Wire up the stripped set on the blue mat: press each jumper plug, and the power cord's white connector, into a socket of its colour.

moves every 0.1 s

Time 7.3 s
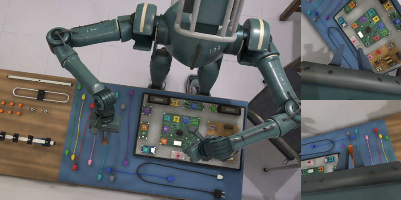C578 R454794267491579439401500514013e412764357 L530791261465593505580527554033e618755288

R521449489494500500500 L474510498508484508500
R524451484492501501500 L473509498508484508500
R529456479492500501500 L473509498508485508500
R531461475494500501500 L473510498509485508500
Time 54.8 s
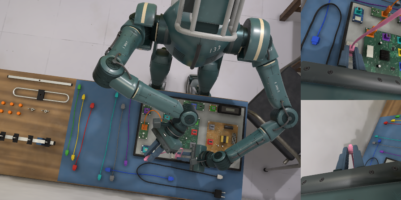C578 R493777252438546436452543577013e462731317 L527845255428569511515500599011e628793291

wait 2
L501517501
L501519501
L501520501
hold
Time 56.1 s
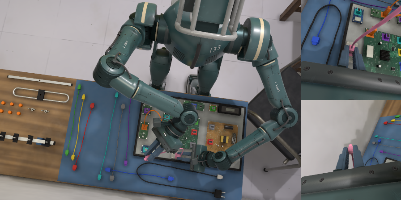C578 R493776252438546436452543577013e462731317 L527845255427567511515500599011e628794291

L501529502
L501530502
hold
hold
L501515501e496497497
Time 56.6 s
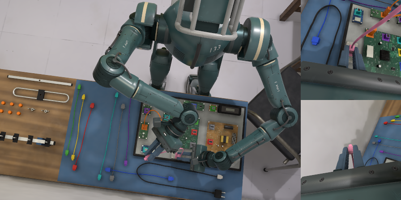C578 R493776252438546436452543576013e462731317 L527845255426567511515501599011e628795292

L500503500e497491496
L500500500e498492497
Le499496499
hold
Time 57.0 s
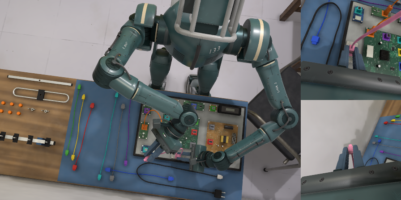C578 R493777251438546436452543577013e462731318 L527845255429570511515499599011e628792290

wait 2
L500501500
L500503500
L500505500
L500506500
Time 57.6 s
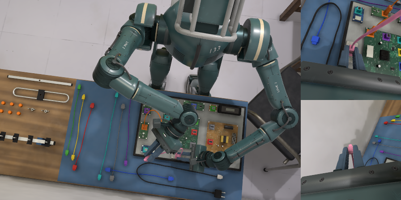C578 R493777251438546436452543577013e462731318 L527845255429570511515500599010e628792291

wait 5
L499505500
L499505501
L500505501
L501505501
hold
L501505500
hold
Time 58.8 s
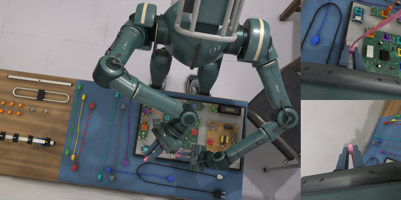C578 R493777251438546436452543577013e462731317 L527845255429569511515500599010e628792291

L501505499
hold
L500505498
hold
L499505499
hold
L498505498
L498505499
L498505501
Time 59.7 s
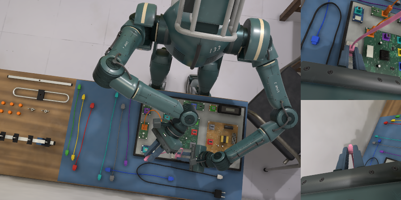C578 R493777251438546436452543577013e462731317 L527845255429570511515499599010e627792291

L497504501
L498504501
L498504502
L499504503
hold
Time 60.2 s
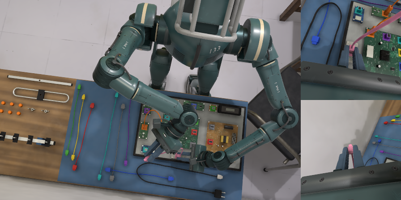C578 R493777251438546436452543577013e462731317 L527845255429570510514500599010e628792291

L500505503
L500505504
L501505504
L502505503
L503505503
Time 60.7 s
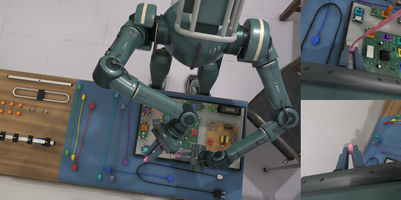C578 R493777251438546436452543577013e462731317 L527845255429569510514500599010e628792291

L503506503
L504506502
L504506501
L504506500
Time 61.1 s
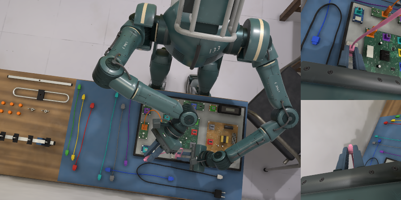C578 R493777251439546436452543577013e462731317 L527845255428569510514500599010e628793291

hold
L504506499
L504506498
L503506497
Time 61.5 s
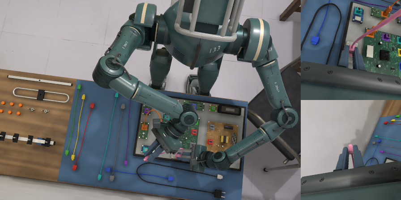C578 R493777251439546436452543577013e462731317 L527845255428569511515500599010e628793291

hold
L502505496
L501505496
hold
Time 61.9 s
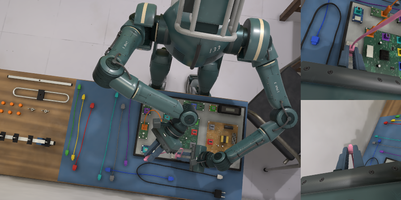C578 R493777252439546436452543577013e462731317 L527845255429569512516499599010e627793291

L500504496
L498504496
hold
L498504498
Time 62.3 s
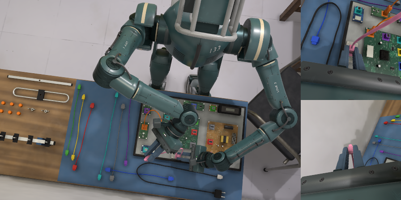C578 R493777252438546436452543577013e462731317 L527845255429570512516499599010e627793290

L498504499
L499504501499501500500
L500504502
L500504503500502500500
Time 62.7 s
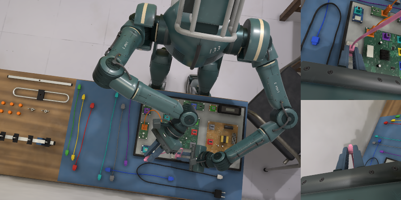C578 R493777251438546436452543577013e462731317 L527845255429570512516500599011e627793291

L501504503
hold
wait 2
L501505504
L502505505
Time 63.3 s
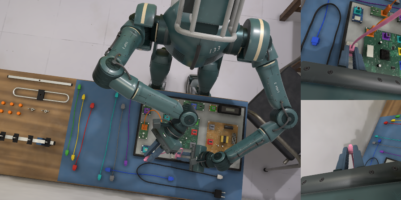C578 R493777251439546436452543577013e462731317 L527845255429569512517501599010e627793291

hold
L502506505
L503506505
L504506506
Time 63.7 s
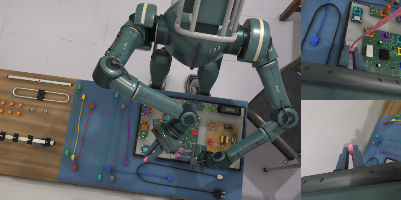C578 R493777251439546436452543577013e462731317 L527845256428569511517501599010e628793291

L504506505
L505506505
L505506503
L503506502501500499500
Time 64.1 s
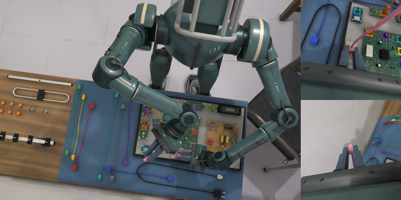C578 R493777251439546436452543577013e462731317 L527845256428569511516501599010e628793291

L502507501
L502508500500500500500
L501508500500500500500
L501509500500499500500
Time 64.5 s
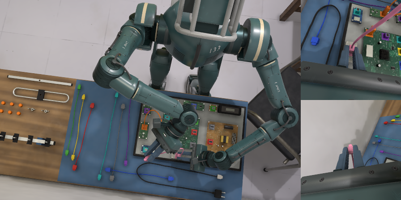C578 R493777252439546436452543577013e462731317 L527845256427567511516501599011e629794292

L501510500
L501511500501500500500
L501512501
L501513501501500499500
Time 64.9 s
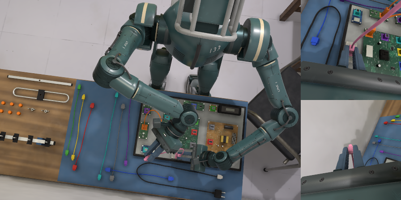C578 R493777252438546436452543577013e462731317 L527845256425565511516501599011e629795292

L500514501501500499500
L500516502502501499500
hold
L500518503502501499500
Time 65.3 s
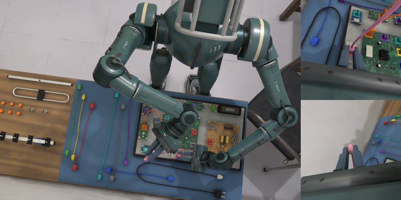C578 R493777252438546436452543577013e462731317 L527845256424564512516500599011e629796292

L500519503
L500520503
L500501499500500499500
hold
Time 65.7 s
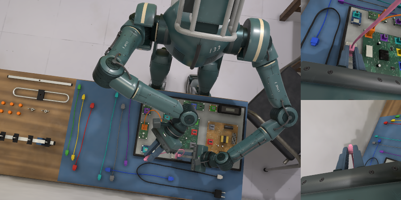C578 R493777251439546436452543577013e462731317 L527845256423563513516500599011e629797293

hold
hold
hold
hold
L500501499500500500509
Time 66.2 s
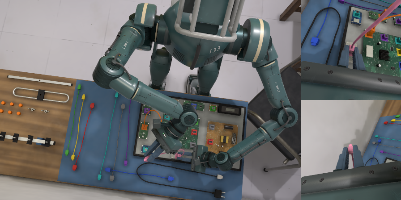C578 R493777251438546436452543577013e462731318 L527845255423563513516500599011e629797293

hold
hold
L500501499500500499509
L500501500499500497500
L500501500499500494509
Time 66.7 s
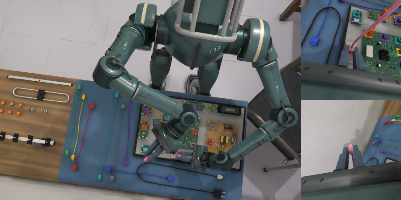C578 R493777251438546436452543577013e462731317 L527845255424564513516500599011e629796292

L500501500498500489500
L501501499498500486500
L501501499497500484500
L502501499497500482509
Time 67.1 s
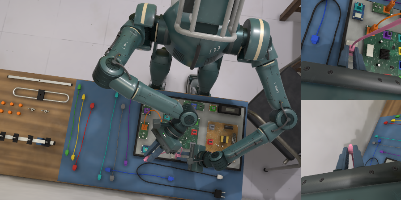C578 R493777251438546436452543577013e462731317 L527845255435575511516500599012e625789289

L502500499497499481500e479474489
L502500499497499482500
L502499499497500485500
L502499499498500487500
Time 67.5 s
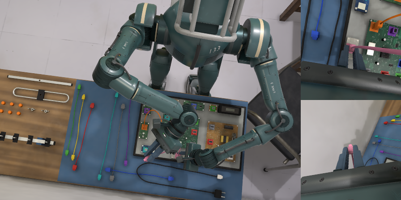C578 R493777251438546436452543577013e462731317 L527845255456590507516500599012e617780285

L502499499499500491500
L501499499499500494500
hold
L500499499499500499500
